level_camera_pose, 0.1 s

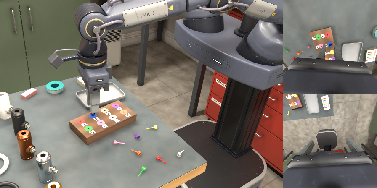R 1 274 965, 0 100 0, -57 0 82, 110. L -87 489 659, 0 100 0, -39 0 92, 25. Camera 551, 4 56 83, 100 -8 0
R500568491500600500443500582110 L478622415500600500461500592025

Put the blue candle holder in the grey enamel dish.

L478626415
